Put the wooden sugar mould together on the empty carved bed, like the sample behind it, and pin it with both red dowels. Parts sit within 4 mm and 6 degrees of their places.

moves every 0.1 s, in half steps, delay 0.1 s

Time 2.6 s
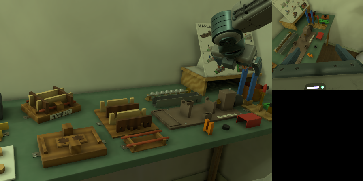C521 R589550446551557565578502437110e604472347

hold
B505500500
B518500500
B532500499
B539500499
B533500499
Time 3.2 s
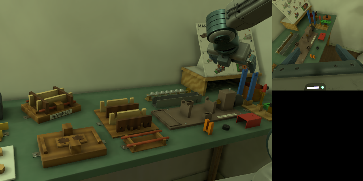C521 R585550456551557565578502437110e601472357

B517500500
hold
hold
hold
hold
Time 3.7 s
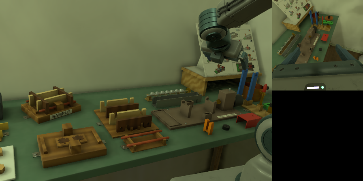C521 R584550460551557565578502437110e599472361

hold
hold
R487504505498492499460
R473510513496482498460
R457516519494472500460
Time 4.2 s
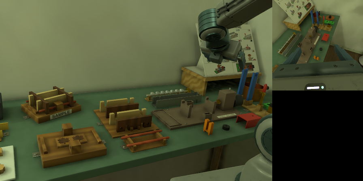C521 R582551461547558567581501442072e599471362

R450520523494466500470
R442522526494462500500
R442522526494462500500
R442522526492462499500
R443522524492460499500
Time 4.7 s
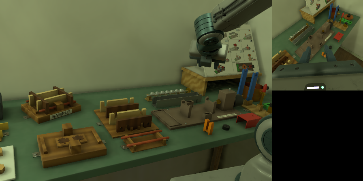C521 R567556467525562574595497470042e597471365

R443522524494460500500
R443522522493460501500
R444522520493460501500
R446522521494460500500
R446522521494462500500
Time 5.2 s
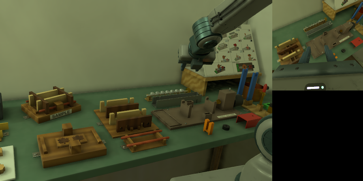C521 R553562473499567574600496505042e593471370

R447522519494462500500
R449522520494460500500
R449522518494460500500
R451522519496460500500
R452520517496462500500
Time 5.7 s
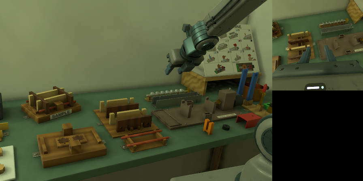C521 R540568478475571566592496539042e588471379

R453522515496462500500
R455520514496460500500
R460520514496460500500
R462520513496460500500
R465520512497460501500
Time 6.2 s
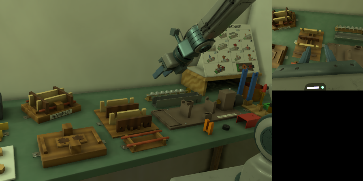C521 R529574481455573551573498568042e581473390

R470520509497460501500
R475518507498462504500
R477518508498462504500
R477520508500462504500
R478520506501460503500
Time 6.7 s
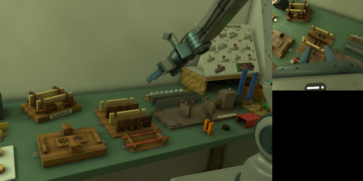C521 R522579483439573531546501589042e577477402

R478520506500460504500
R476518505500460504500
R476520505500462504500
R477520504500462506500
R477520504500462506500
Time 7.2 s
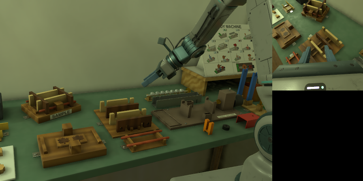C521 R516584484429570508512502599042e573484416

R476518505500462506500
R474516505501462507500
R477518504501462507500
R477522504499462508500
R475528503499462508500
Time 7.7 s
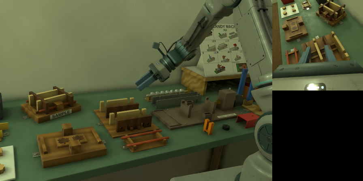C521 R510589485427566483478502598042e570494430

R473546502500464506500
R474562500502468505500
R479562498500478504500
R486550497
R494528498500498500500
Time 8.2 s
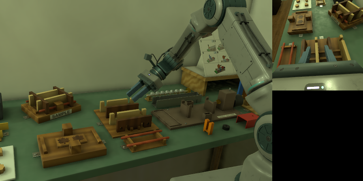C521 R504602485430563466456500590042e565508442

hold
hold
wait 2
R500514496
R497532490
R494546489
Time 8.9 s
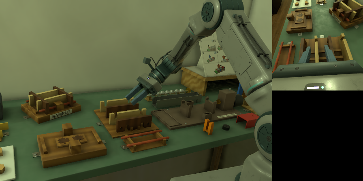C521 R504605485430563466456500590042e565510443

R491548490
R493540491
R494530493
R497516497
R498506499
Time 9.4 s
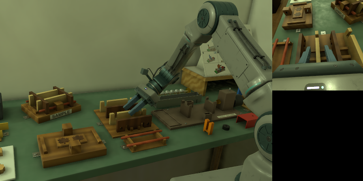C521 R502615483430563466456500590042e563514446

hold
R500500500500500500460
R500500500500500500460
R500500500500500500463
hold
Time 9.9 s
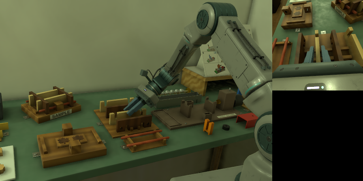C521 R502615483430563466456500590011e563514446

hold
hold
R500474500
R500448500
R495418491
R485406479
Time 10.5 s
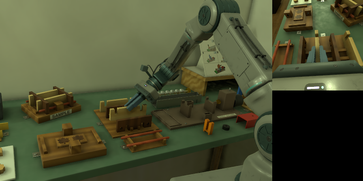C521 R502606482430563466456500590011e564509442

R467412454
R452434433
R439464417
R433486410
R432498407
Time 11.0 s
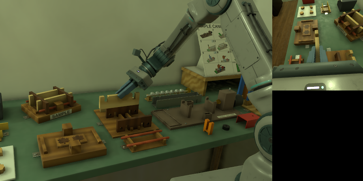C521 R489592465430563466456500590011e562496428

R432500407
R432500407
R432500407
R432498407
R433500410
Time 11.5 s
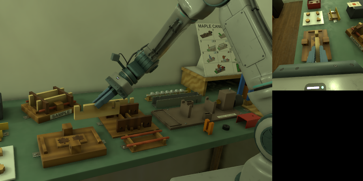C521 R472592442430563466456500590011e556492419

R436512413
R442524420498500499500
R460536445
R480538470
R495526491
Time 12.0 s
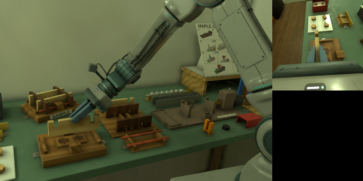C521 R459599425431563466456501590011e549494416

hold
hold
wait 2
R499508502
R497518503499502502500
R497526503
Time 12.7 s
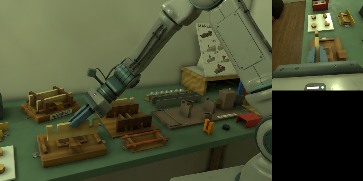C521 R459601425431563466456501590011e548496418

R499530502
R502530501
R502530501
R502526501
R500520500
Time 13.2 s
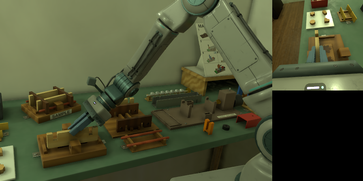C521 R459609425430563466457501590011e545500422

R500510500
hold
hold
R500502500500500500531
hold
hold
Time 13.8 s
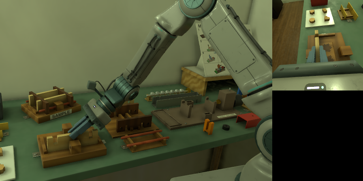C521 R459611425430563466457501590028e545501423

hold
R502486501
R507464503
R518446520
R528440548
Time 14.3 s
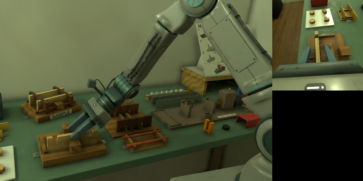C521 R460606426430563466457501590042e548498420

R535454577
R540476597499498502500
R541494605
R540500607
R540500607
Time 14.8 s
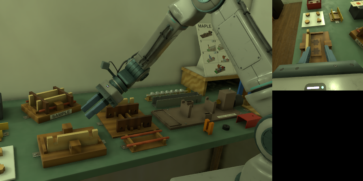C521 R469598447430562465456501590042e553498426

R541500605
R540500607501500503500
R540500607
R541500605
R541498605
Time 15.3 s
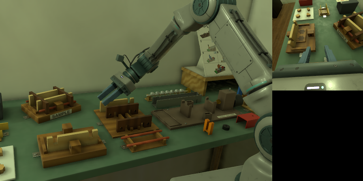C521 R480598475429562465456500590042e557508438

R538500607
R540502607499500502500
R537508604
R535516603
R525526582
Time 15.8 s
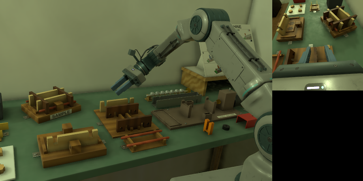C521 R490599502429561465456500590042e560525451

R511536552
R502530522
R499516508
hold
R500498500
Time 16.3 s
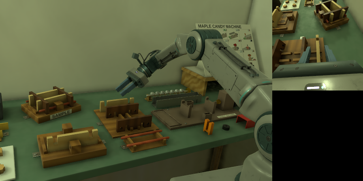C521 R492606512429561465456500590042e560535456

hold
hold
R496512498
R492526494
R488538493
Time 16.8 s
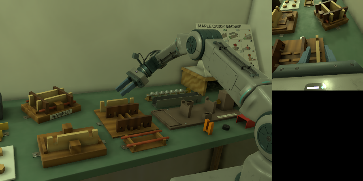C521 R491607511429561465456500590042e560536456

R488538493
R492534494
R493526495
R497514497
R498504499
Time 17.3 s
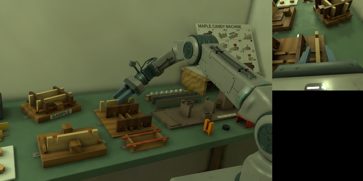C521 R489615510429561465456500590042e558540456

hold
R500500500500500500460
R500500500500500500460
R500500500500500500475
hold
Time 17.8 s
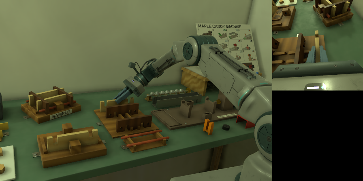C521 R489615510429561465456500590011e558540457

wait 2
R500476500
R501452498
R497420492
R491408479
R476412458
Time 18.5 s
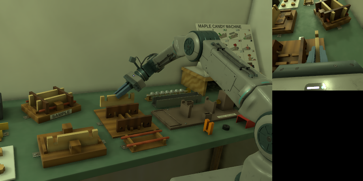C521 R488604509429561465456500590011e558531453

R465434434
R454462416
R450482406
R449494403
R449498403
